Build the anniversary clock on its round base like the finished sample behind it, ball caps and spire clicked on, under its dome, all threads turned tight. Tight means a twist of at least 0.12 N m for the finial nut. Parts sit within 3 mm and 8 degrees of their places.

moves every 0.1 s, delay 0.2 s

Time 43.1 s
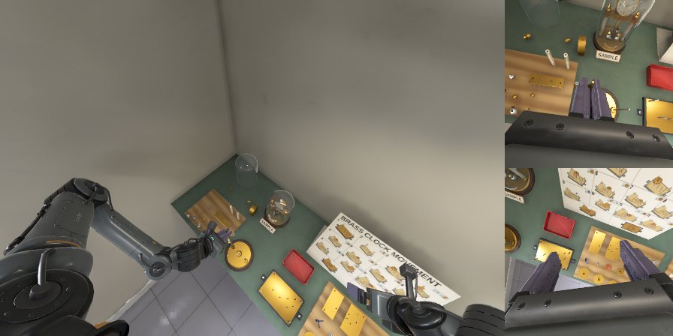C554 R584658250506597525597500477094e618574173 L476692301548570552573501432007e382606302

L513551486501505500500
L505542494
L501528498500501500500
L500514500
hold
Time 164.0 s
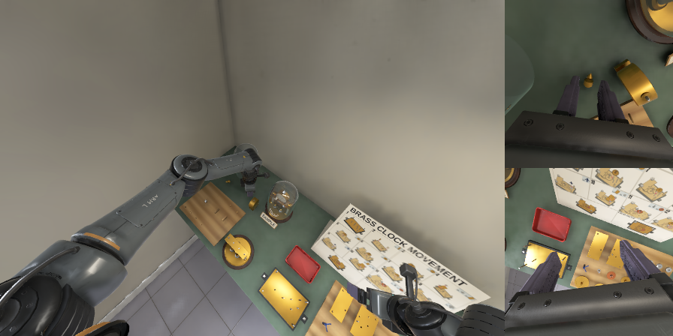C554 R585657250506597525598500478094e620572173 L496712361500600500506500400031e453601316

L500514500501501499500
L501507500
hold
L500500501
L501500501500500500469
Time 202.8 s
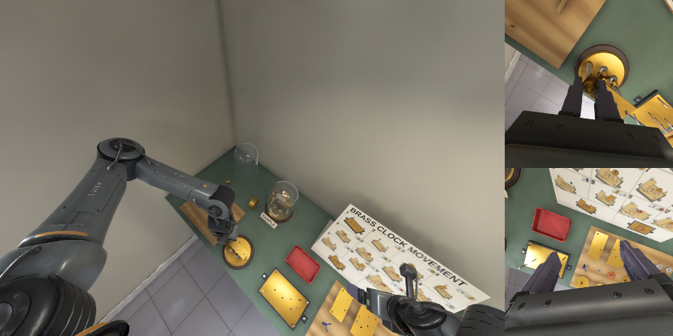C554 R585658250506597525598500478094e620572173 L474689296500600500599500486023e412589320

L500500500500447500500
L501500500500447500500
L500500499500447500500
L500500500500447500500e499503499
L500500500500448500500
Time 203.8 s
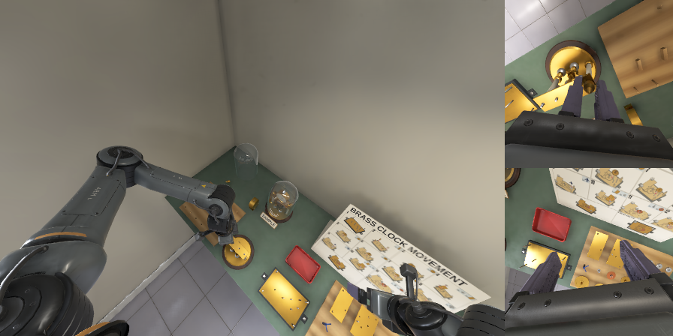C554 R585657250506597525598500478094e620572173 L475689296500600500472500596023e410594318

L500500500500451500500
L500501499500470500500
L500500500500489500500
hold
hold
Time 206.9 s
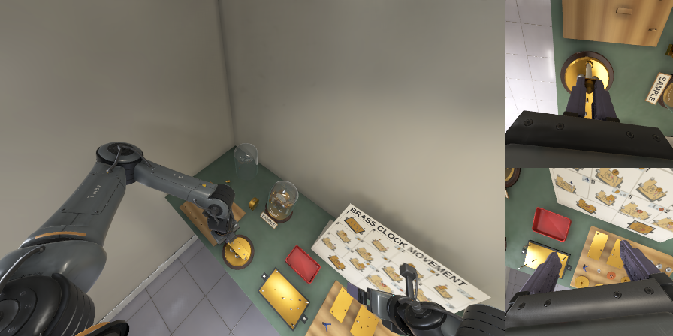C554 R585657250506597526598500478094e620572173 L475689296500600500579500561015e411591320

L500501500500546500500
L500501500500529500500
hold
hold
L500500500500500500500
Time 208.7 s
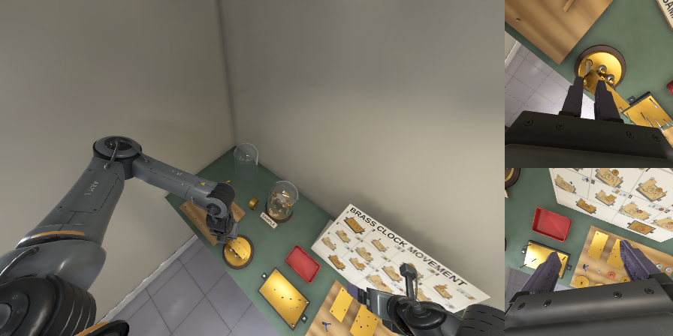C554 R585657250506597526598500478094e620572173 L475683296500600500599500485022e411586321

hold
hold
hold
B500500501
B504502509
B510505524
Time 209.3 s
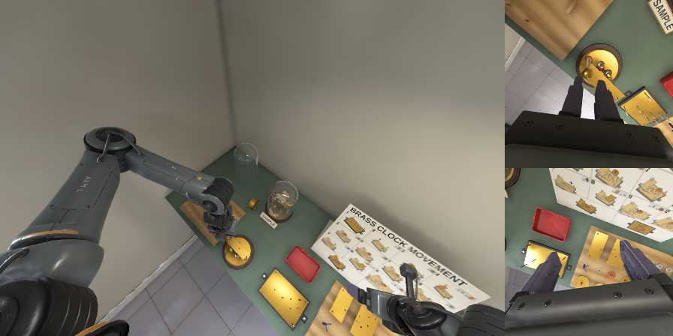C554 R585657250506597525598500478094e620572173 L475676296500600500599500485022e412581322

B517509541
B523513554
B527516563
B528516566
B526515563
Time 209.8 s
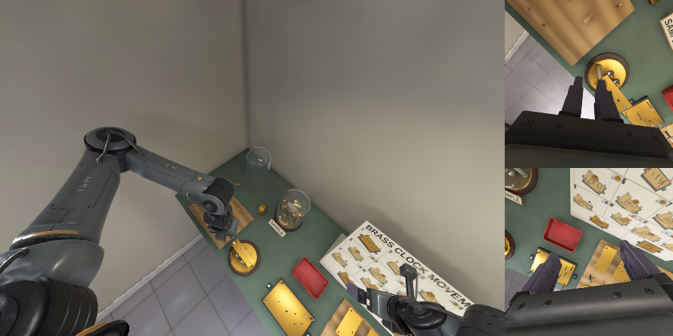C554 R586656255505597526598500480094e623571179 L474675298500600500599500487022e411579323

B523513555
B518510542
B511506526
B504502511
hold
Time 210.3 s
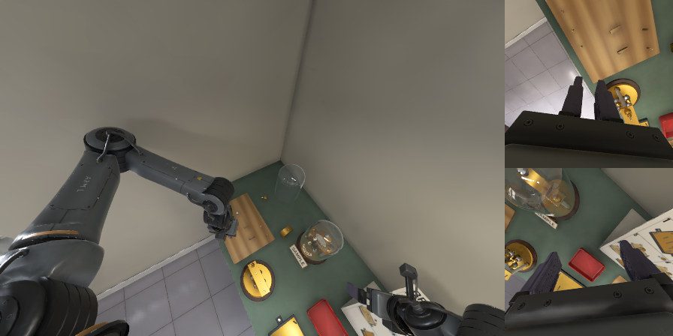C554 R585657251505597526598500479094e620572174 L474676297500600500599500485022e411581322

hold
hold
hold
B500500499
B496502493
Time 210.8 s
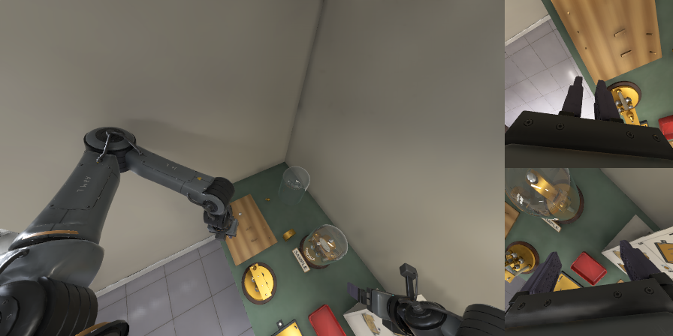C554 R584659246506597525597500477094e618573168 L473678292500600500599500484022e410582318

B491505482
B484509469
B478513457
B473516447
B470519438
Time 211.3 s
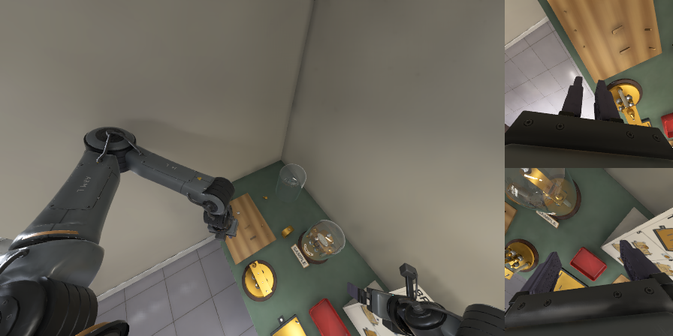C554 R587658248506597525597500476094e620573170 L477677296500600500598500482022e414581323

B467521431
B464523427
B463523425
B463523424
B464523426
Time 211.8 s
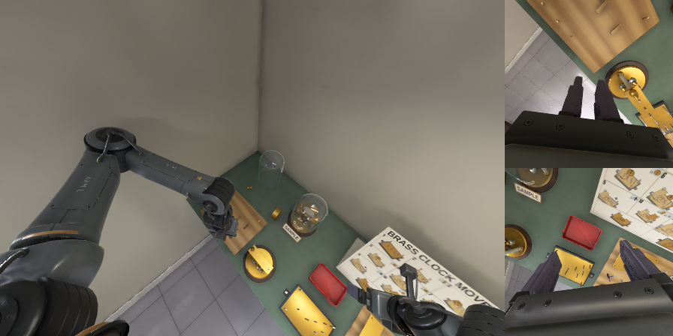C554 R589657242507597525597500474094e621572164 L480676292500600500598500481022e418580320

B466522430
B469520436
B472517444
B477513454
B482510464
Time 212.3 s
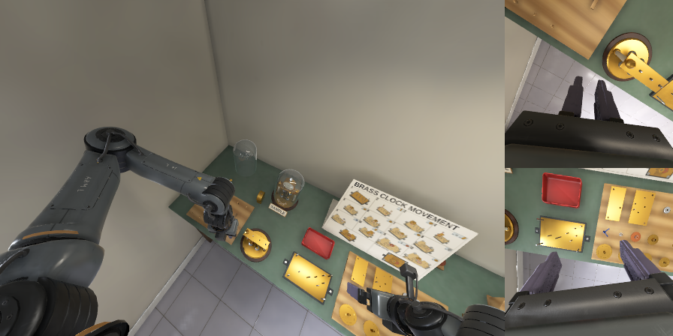C554 R585657247506597525597500476094e618572169 L475676295500600500598500482022e413580323

B488507476
B494503488
hold
hold
hold
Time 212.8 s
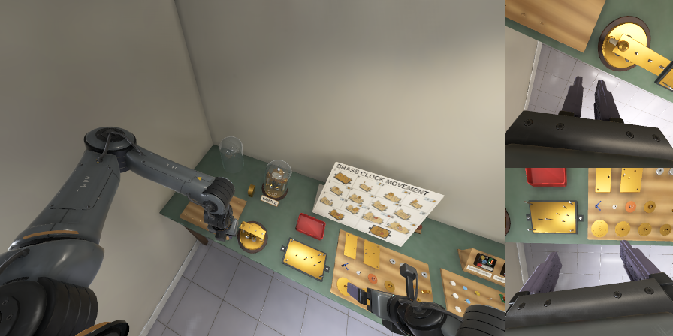C555 R584659254505597526598500479094e621574177 L473678298500600500599500486022e410582323

hold
hold
hold
B505496506
B516488520
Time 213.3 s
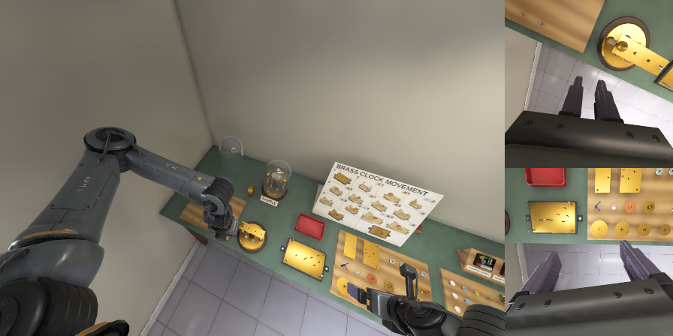C555 R584659254505597526598500480094e621574178 L473678298500600500599500486022e410583323

B529479535
B537473544
B537472545
B530477537
B518486523
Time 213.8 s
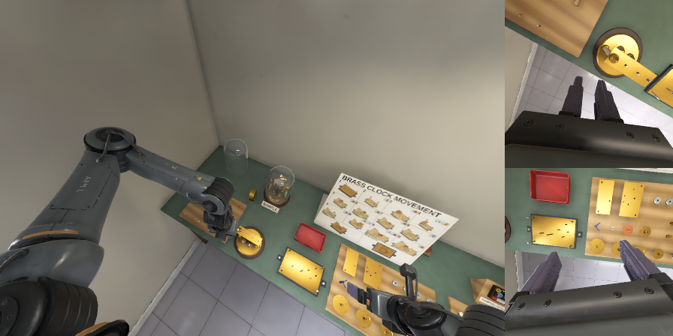C554 R588658255505597526598500481094e623573176 L476677298500600500599500487022e412582322

hold
hold
hold
hold
hold
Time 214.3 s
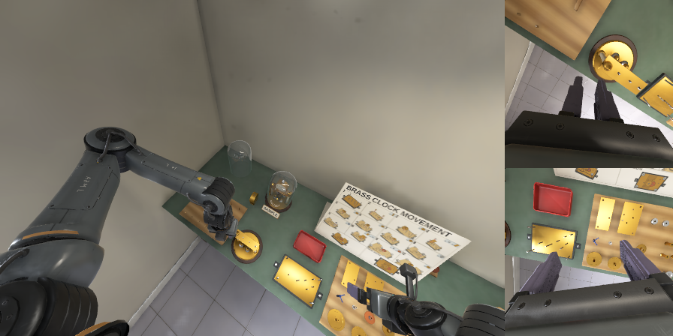C554 R590655246506597525597500477094e625570170 L480674293500600500599500484022e418579320

hold
L498501509500490499509
L496502520501479497500
L493507534501472496500
L491513545500468496500
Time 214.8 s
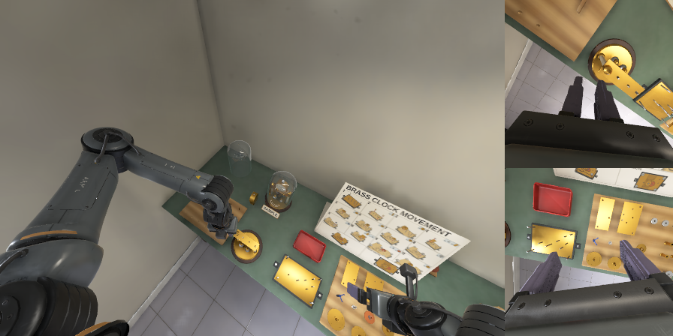C554 R591655247506597525597500477094e625570169 L480675296501600500600499494022e416579319

L490516552499466496500
L489518555499466495500
L488520556499466495500
L488520556499467495500e495504497
L489520556498468495500
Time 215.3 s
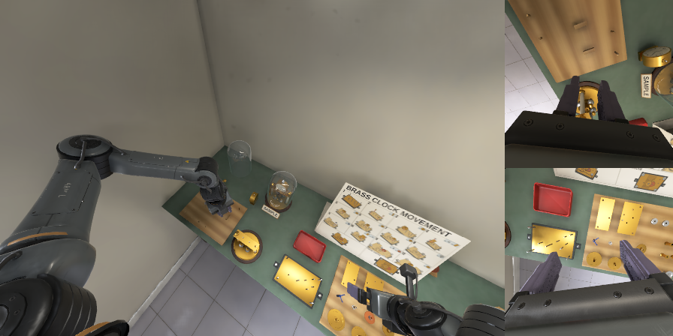C554 R590655247506597525597500477094e625570169 L474683322508600502584492553031e404580315

L490520556498468494500
L490521555497467494500
L489521554497467494500
L490522555496467494500
L490522554496467494500
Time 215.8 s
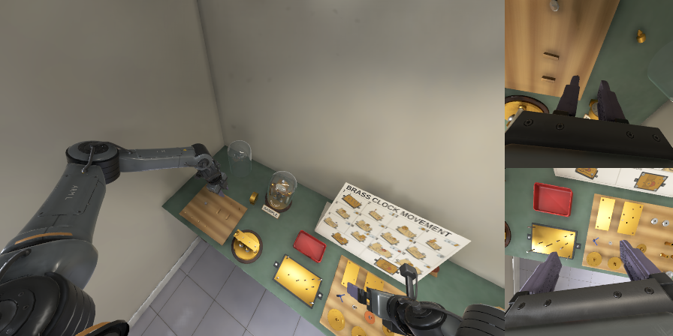C554 R590655247506597525597500477094e625570169 L468694353516599505535490593031e405585314

L492521549495468494500
L493520542495470495500
L498518528496477496500
L502515513498486497500
L502510504499493499500
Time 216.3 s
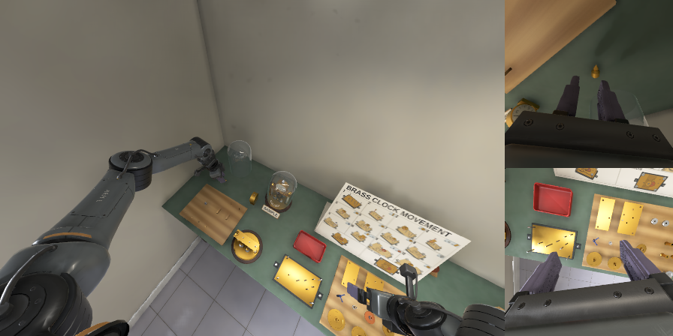C554 R590655247506597525597500477094e625570169 L463705379523597507477498597031e420596316

L501503501500498500500
hold
hold
L503511500500499501500
L505520501500498502500
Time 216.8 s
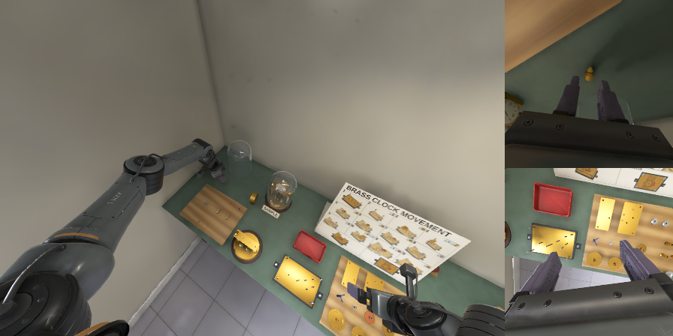C554 R590655247506597525597500477094e625570169 L464709381524597508468500595031e427601316

L506521500
L503514502e529513494
L501506502e517507497
Le505502499
hold
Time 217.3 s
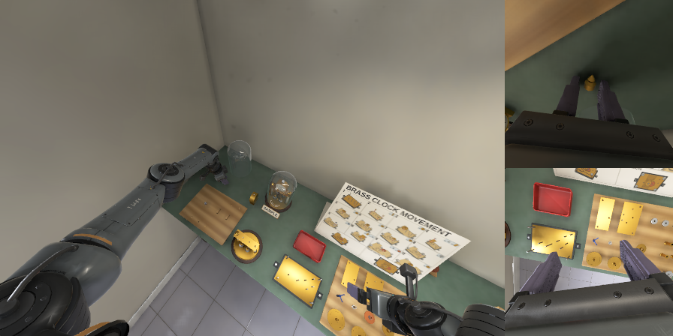C554 R590655247506597525597500477094e625570169 L466717382522597508466500594031e440607313

L499500500500500500469
hold
hold
hold
hold
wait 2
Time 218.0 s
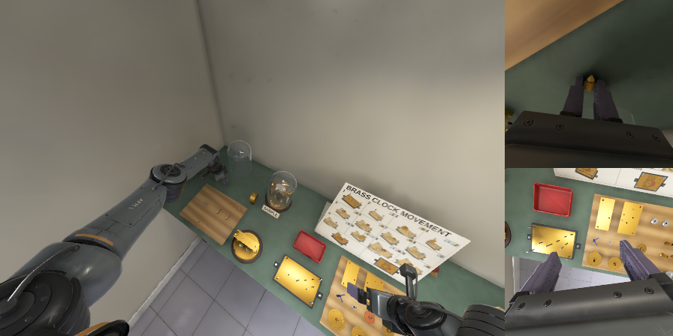C554 R590655247506597525597500477094e625570169 L466717382522597508466500594016e441608313

hold
hold
hold
L500500501
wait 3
L501490496
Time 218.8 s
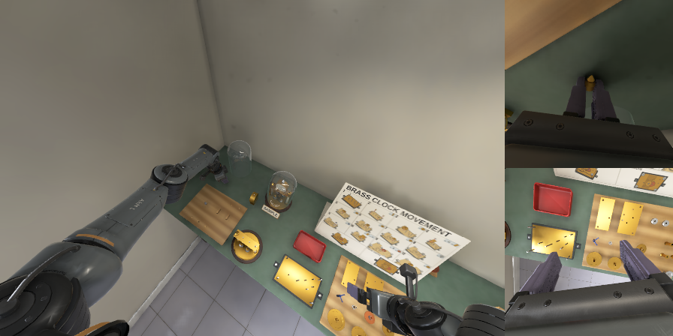C554 R590655247506597525597500477094e625570169 L466717382522597508466500594015e442608313

L505479492499501501500
L510475483499502502500
L521478469499503501500e456491499
L526481460500503501500
L529484454500503502500
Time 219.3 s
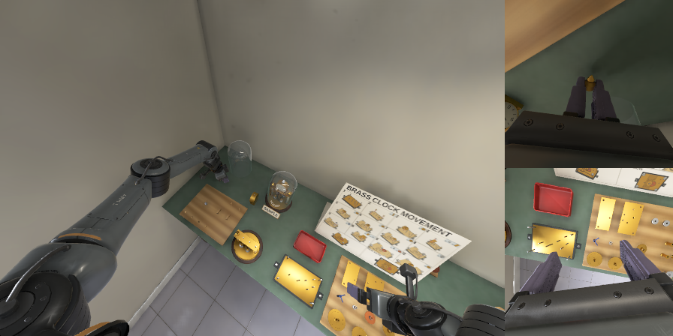C554 R590655247506597526597500477094e625570169 L468710378520598507468500595015e429602315

L535488448499503502500
L536492444498504502500
L536497444498504502500
L536502445499504502500
L534510447499504502500
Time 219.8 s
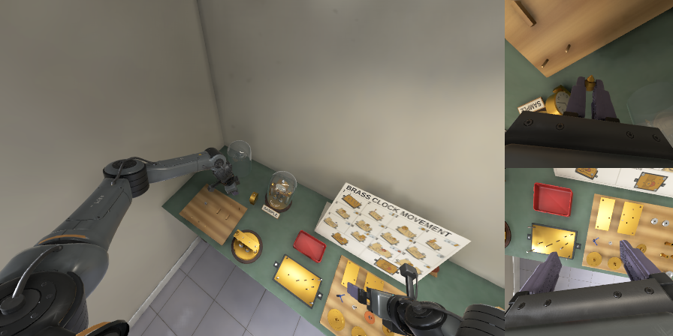C554 R590655247506597525597500477094e625570169 L485702352517598506473499596015e416602313

L530522452499504502500e523516497
L522528464
L512526483499501501500
L503519495
L500509500500501500500
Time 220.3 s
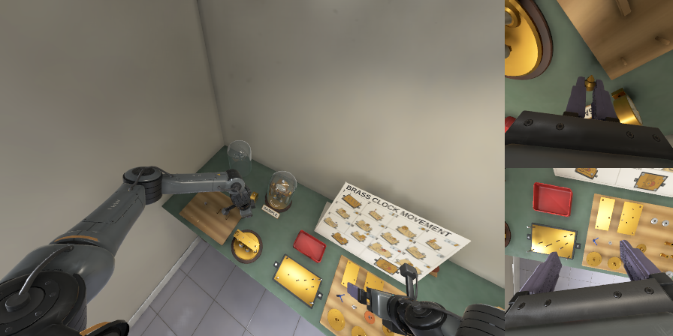C554 R591655247506597525597500477094e625570170 L501710326514599504479499598015e425609311

hold
hold
hold
L500503500
L501506500
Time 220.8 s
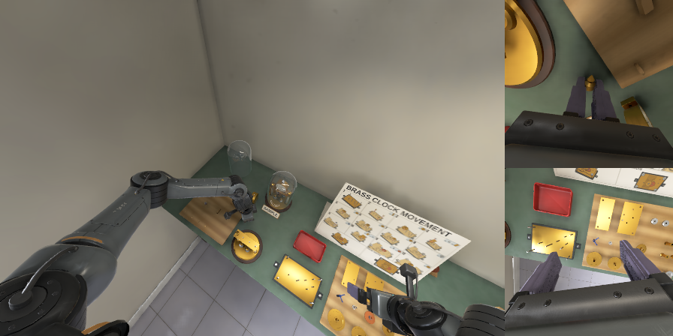C554 R590655247506597525597500477094e625570169 L502715325513599503481500598015e428612310

L501505500
hold
hold
hold
L499500500500499500510
hold
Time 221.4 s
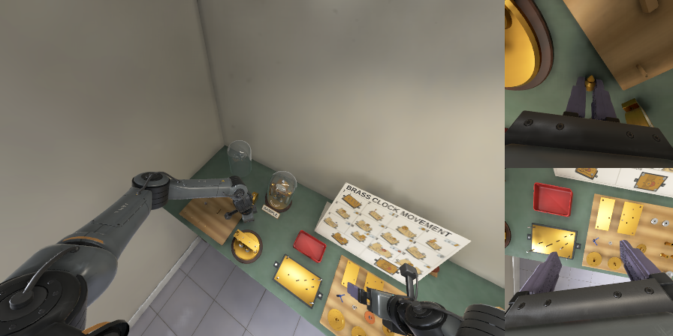C554 R590655247506597525597500477094e625570169 L502716325514599503481500598015e429613310

L500500500
hold
hold
hold
hold
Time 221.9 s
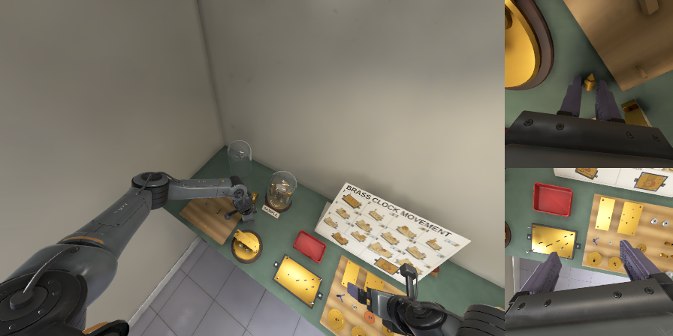C554 R590655247506597525597500477094e625570169 L502717325513599503480500598025e428613310

hold
L499491500
L496481499
L490475499501500498500
L485476497501501497500
L488491497
L496506499500500499500
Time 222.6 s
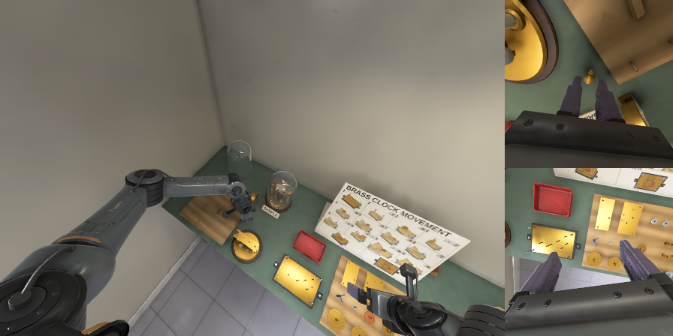C554 R591655247506597525597500477094e625570169 L500710324515599503480500598025e423610311

L500508499
L499503500
hold
hold
L503510500499499501500
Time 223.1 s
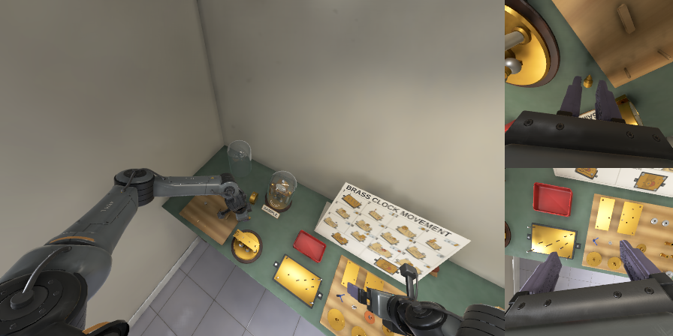C554 R590655247506597525597500477094e625570169 L497709324517599504480500598025e419609310

L505520501499499502500
L505520500
L503513501500500501500
L500507501
hold
